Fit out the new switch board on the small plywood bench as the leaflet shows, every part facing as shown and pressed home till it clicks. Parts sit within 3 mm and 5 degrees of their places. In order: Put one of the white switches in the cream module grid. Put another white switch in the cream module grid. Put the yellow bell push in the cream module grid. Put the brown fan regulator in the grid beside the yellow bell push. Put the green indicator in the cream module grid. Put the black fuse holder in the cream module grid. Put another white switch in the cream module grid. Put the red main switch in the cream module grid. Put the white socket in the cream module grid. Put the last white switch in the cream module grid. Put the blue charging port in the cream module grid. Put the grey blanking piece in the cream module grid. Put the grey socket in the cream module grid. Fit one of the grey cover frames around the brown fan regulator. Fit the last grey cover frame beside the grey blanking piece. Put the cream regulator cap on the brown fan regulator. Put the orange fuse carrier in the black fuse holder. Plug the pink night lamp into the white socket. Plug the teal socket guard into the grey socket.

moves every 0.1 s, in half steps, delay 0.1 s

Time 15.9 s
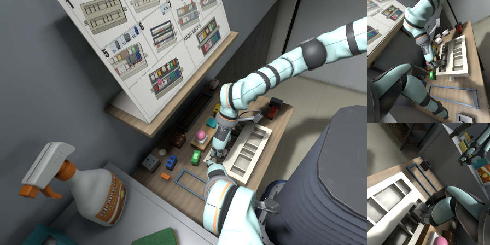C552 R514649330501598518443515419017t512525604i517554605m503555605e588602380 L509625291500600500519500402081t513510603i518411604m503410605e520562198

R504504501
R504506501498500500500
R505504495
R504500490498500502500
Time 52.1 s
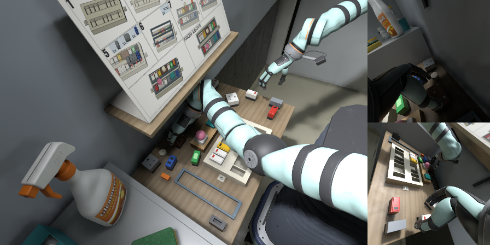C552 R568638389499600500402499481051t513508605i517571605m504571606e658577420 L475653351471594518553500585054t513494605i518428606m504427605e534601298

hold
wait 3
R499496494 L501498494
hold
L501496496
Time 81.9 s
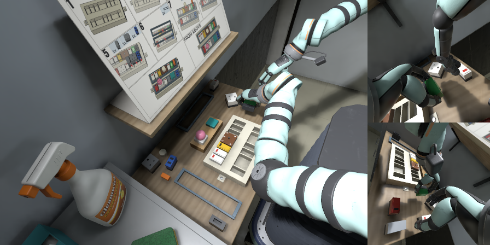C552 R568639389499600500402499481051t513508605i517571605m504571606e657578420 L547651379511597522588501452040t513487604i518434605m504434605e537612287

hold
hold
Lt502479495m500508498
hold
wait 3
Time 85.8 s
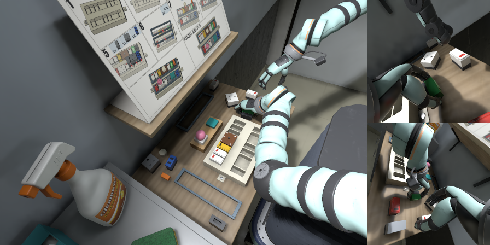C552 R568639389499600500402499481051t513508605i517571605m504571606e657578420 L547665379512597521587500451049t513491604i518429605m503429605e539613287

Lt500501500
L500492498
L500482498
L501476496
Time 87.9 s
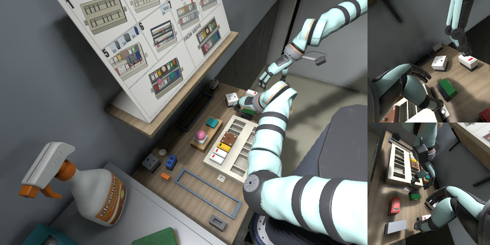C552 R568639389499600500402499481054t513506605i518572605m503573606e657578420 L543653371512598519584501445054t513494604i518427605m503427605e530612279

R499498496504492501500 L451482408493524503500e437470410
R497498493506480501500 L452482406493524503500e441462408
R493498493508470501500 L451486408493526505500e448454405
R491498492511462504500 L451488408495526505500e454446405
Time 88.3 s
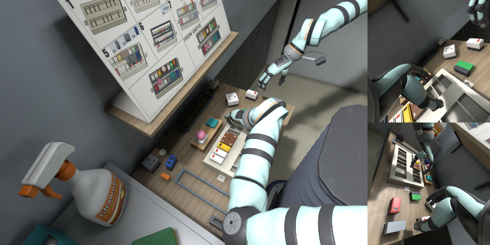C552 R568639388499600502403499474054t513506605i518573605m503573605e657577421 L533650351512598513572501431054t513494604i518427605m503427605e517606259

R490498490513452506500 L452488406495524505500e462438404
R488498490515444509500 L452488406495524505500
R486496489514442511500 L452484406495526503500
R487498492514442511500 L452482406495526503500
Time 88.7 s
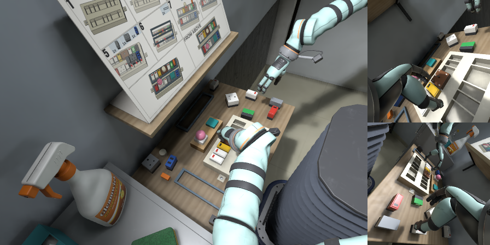C552 R565639387492599510419499442054t513506605i518573605m503573605e652574422 L522647331509599508558501419054t513494604i518427605m503427605e509593238

R487498492512440512500 L451480408495524505500
R487498492510440514500 L453478408497524506500
R489496492509440518500 L453478408497524506500
R489496492509440520500 L453480408497524506500
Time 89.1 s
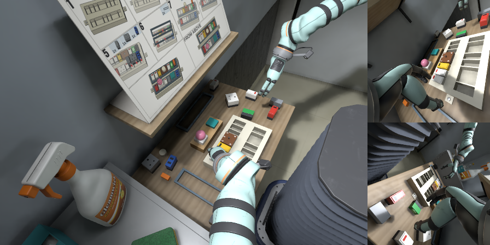C552 R561639386477597512452500412054t513506605i518573605m503573605e646574423 L511644311506600503541501409054t513494604i518427605m503427605e508575218

R489498494509442520500 L458480417497522506500
R489500494510442522500 L462482426497520506500
R489500496510444524500 L468486440497516504500
R489500496510444526500 L475488455500512502500
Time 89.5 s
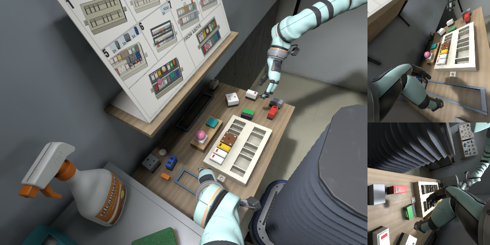C552 R558639384459591504495502400054t513506605i518573605m503573605e642578422 L502640292502600501525500403054t513494604i518427605m503427605e512558207

R490500496510444526500 L487490471500506502500
R490500496510444524500 L495494485500504502500
R489498496510444524500 L499496494
R487498496510442522500
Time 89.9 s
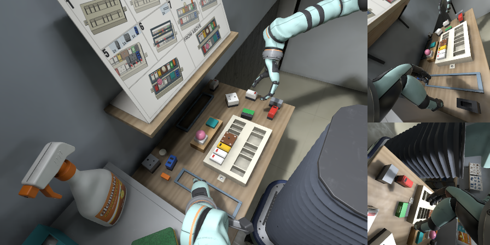C552 R555639383443582488536512408054t513506605i518573605m503573605e638583420 L498638286500600501519501402054t513494604i518427605m503427605e514551205

R484498497511442520500
R484500497509442518500
R485508495506444511500
R486518498502448502500
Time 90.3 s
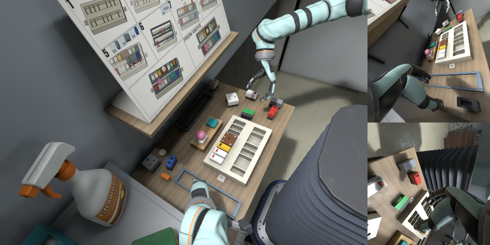C552 R551639381441574467570526433054t513506605i518573605m503573605e630585419 L498638285500600500519500402054t513494604i518427605m503427605e514551205

R490536500490466486500
R494550501481486472500
R498546502482496473500
R500536500487500480500
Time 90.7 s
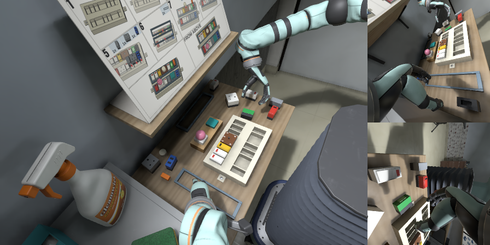C552 R549647380459574447587515453054t513506605i518573605m503573605e615589413 L498638285500600500519500402054t513494604i518427605m503427605e514551205

R502522500492500486500
R502510500495500491500
R502502500
hold
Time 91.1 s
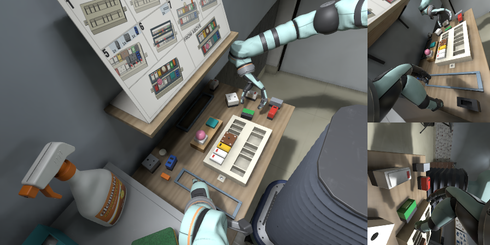C552 R549653380468574441588500453054t513506605i518573605m503573605e607591408 L498638285500600500519500402054t513494604i518427605m503427605e514551205

R502498500
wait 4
R504498501
L504498501
hold
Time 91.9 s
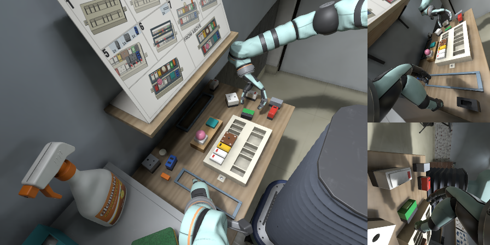C552 R549653380468574441588500453054t513506605i518573605m503573605e607591408 L498638285500600500519500402054t513494604i518427605m503427605e514551205

hold
L504496501
hold
R502500500
R502508500
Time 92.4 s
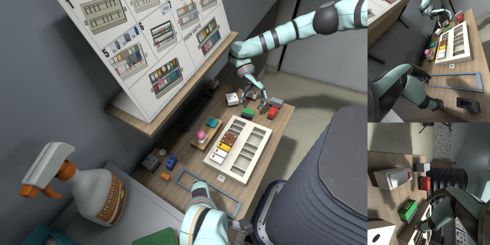C552 R549653380468574441588500453054t513506605i518573605m503573605e607591408 L498638285500600500519500402054t513494604i518427605m503427605e514551205

R502514498 L502498500
R502520498e495520485
R502524498e494526479
R500526498e492526476
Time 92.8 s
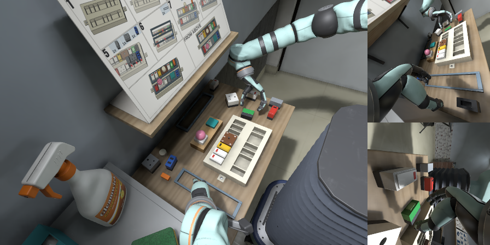C552 R549657380468574441588500453054t513506605i518573605m503573605e606594406 L498638286500600500519500402054t513494604i518427605m503427605e514551205

R500524500e490522478
R502522498e491516482
R502514500
R502510500
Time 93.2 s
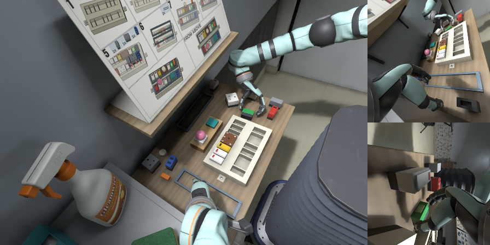C552 R549663380468574441588500453054t513506605i518573605m503573605e605599402 L498638285500600500519500402054t513494604i518427605m503427605e514551205

hold
R502500498
hold
hold
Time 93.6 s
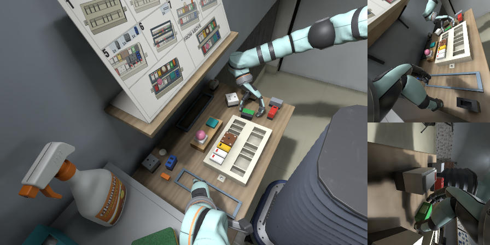C552 R549665380468574441588500453054t513506605i518573605m503573605e604599401 L498638285500600500519500402054t513494604i518427605m503427605e514551205

hold
Rt500504500i500495500m500495500
hold
Rt500504500i500495500m500495500
Rt500504500i500495500m500495500
Rt500504500i500495500m500495500
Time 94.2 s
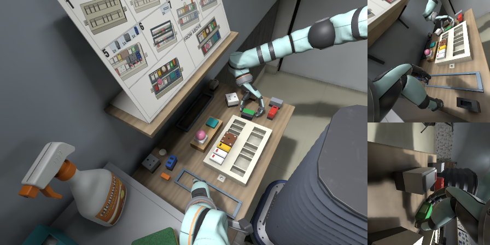C552 R549665380468574441588500453046t513509605i518568605m504568606e604599401 L498638285500600500519500402054t513494604i518427605m503427605e514551205

Rt500499500i500498500m500494500
Rt500503500i499498500m500499500
Rt500512498i499494499m500498499
Rt501521496i499489498m500496498
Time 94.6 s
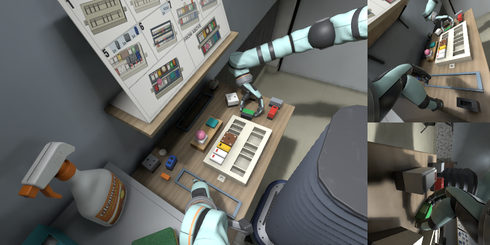C552 R549665380468574441588500453043t513509605i518565605m504564606e604599401 L498638285500600500519500402054t513494604i518427605m503427605e514551205

Rt501521496i500487498m500493498
Rt501521496i500485497m500491498
hold
hold
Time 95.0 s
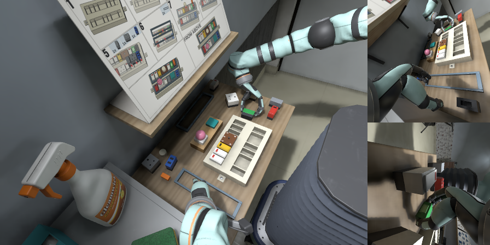C552 R549665380468574441588500453040t513512604i518564605m503565605e604599401 L498638285500600500519500402054t513494604i518427605m503427605e514551205

R502482500
R502464500
R504446501
R502436498500504498500
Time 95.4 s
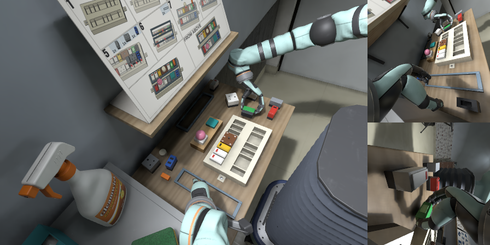C552 R549660380468575441588500453040t513512604i518564605m503564605e606598403 L498638285500600500519500402054t513494604i518427605m503427605e514551205

R501438494507520495500
R498448487512538490500
R495468483515550486500
R495486483515554484500
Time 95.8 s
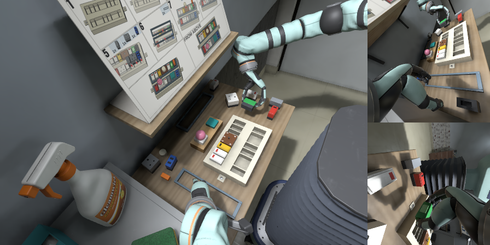C552 R548648379462580454577500436040t513512604i518564605m503564605e613593410 L498638286500600500519500402054t513494604i518427605m503427605e514551205

R493494483515556482500
R491496482514556480500e521492510
R491496482510556479500e512488510
R491496482508556479500
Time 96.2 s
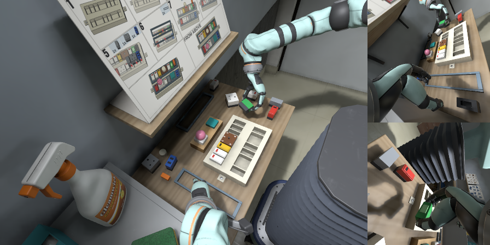C552 R545648376461590482543501410040t513512604i518564605m503564605e620592413 L498638286500600500519500402054t513494604i518427605m503427605e514551205

R491496482506556479500
R491496484502556478500
R491496484500556476500
R488496486498556475500
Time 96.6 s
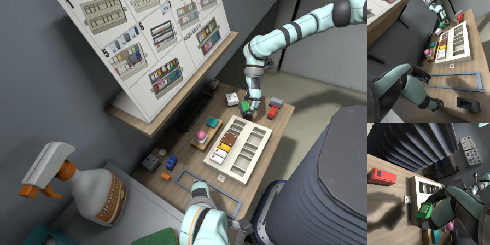C552 R543648373473596500501500400040t513512604i518564605m503564605e621590415 L498638286500600500519500402054t513494604i518427605m503427605e514551205

R488496486496556477500
R490496486492556476500
R490496486490554476500
R490498488488554478500
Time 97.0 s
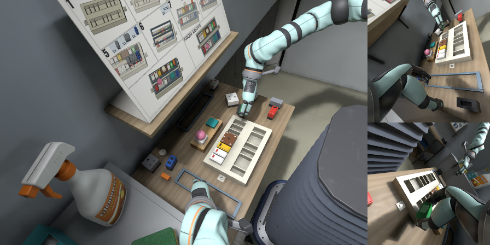C552 R541648370493600503460500408040t513512604i518564605m503564605e618588415 L498638286500600500519500402054t513494604i518427605m503427605e514551205

R490496490485556479500
R490496488485556481500
R490498488483556483500
R492498490481556482500
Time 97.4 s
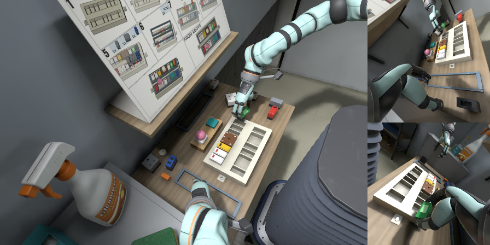C552 R539648367508599492426501433040t513512604i518564605m503564605e616587415 L498638286500600500519500402054t513494604i518427605m503427605e514551205

R494498491480556484500
R494498491480556488500
R494498491477556490500
R494498491477556492500
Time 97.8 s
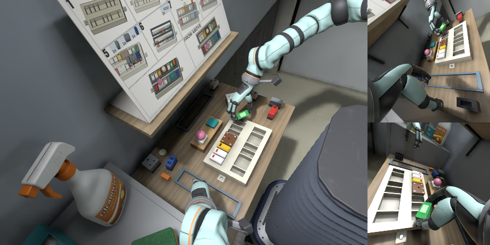C552 R536648364512595472405503470040t513512604i518564605m503564605e617588415 L498638285500600500519500402054t513494604i518427605m503427605e514551205

R496498489477556494500
R496498489476556498500
R496500489478558500500
R496500487480556500500
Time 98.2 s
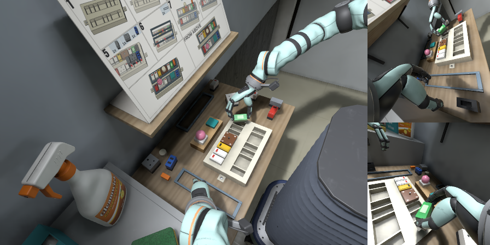C552 R534648361500588453401506511040t513512604i518564605m503564605e623594413 L498638285500600500519500402054t513494604i518427605m503427605e514551205

R498498487481552503500
R498500489483546505500
R499500492487538506500
R499498494491530505500
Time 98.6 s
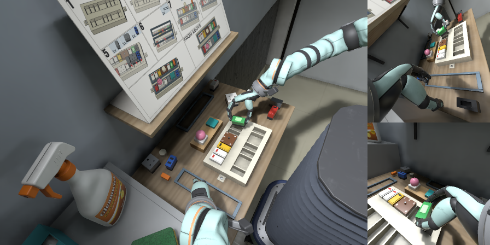C552 R533648359479580445411508546040t512512604i518564605m503564605e630607405 L498638285500600500519500402054t513494604i518427605m503427605e514551205

R501498496495520503500
R501500496498510502500
R502504498
R502506500
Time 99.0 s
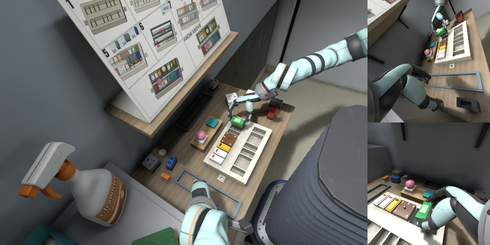C552 R532648358470578445418509556040t512512604i518564605m503564605e633614398 L498638285500600500519500402054t513494604i518427605m503427605e514551205

hold
R502500498
hold
hold
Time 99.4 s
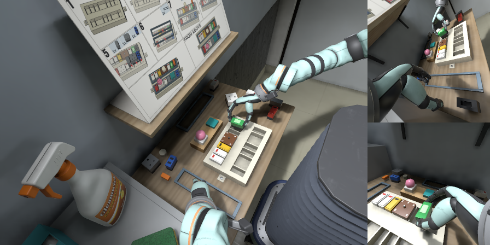C552 R532649358471578445418509556040t512512604i518564605m503564605e633614398 L498638286500600500519500402054t513494604i518427605m503427605e514551205

Rt502522496
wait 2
R502498502
R502502502500502502500
R502504502
R502504502498500502500
R502504502498500502500
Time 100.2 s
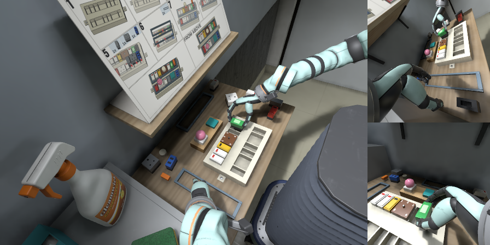C552 R532650358469578445418508557040t513512605i518564605m503564605e634615397 L498638285500600500519500402054t513494604i518427605m503427605e514551205

R502506500
R500504500
R496500499500500502500
R494500499497500506500
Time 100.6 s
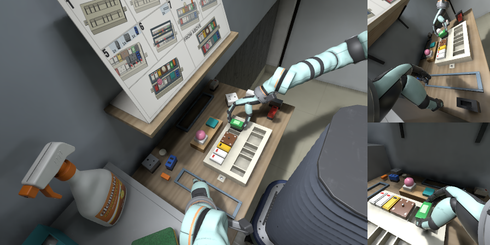C552 R532652358469577444418508557040t513512605i518564605m503564605e634615397 L498638285500600500519500402054t513494604i518427605m503427605e514551205

R502504500493500515500
R510504504490500523500
R511506504490498521500
R511508504494500513500
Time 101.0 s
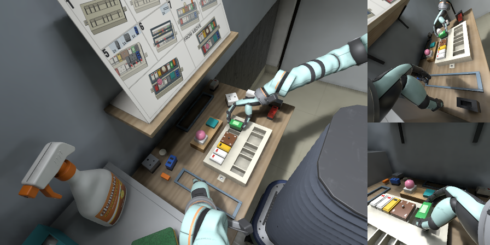C552 R531653358462571441417503556040t513512605i518564605m503564605e638616395 L498638285500600500519500402054t513494604i518427605m503427605e514551205

R510504502497500508500
hold
hold
hold
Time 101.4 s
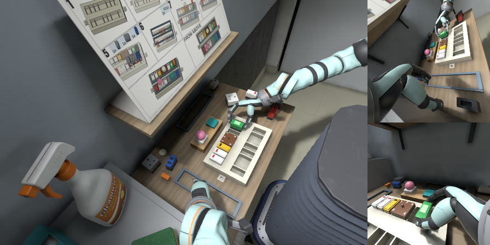C552 R532654359458566438417499556040t513512605i518564605m503565605e641617395 L498638286500600500519500402054t513494604i518427605m503427605e514551205

R504500499
R502504500
R502506500
R504510501
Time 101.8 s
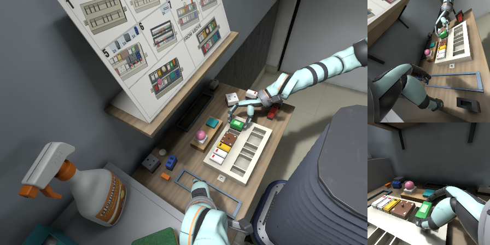C552 R532654359457566438417499556040t513512605i518564605m503565605e641617394 L498638285500600500519500402054t513494604i518427605m503427605e514551205

R504510499
hold
hold
R502496500500500500500
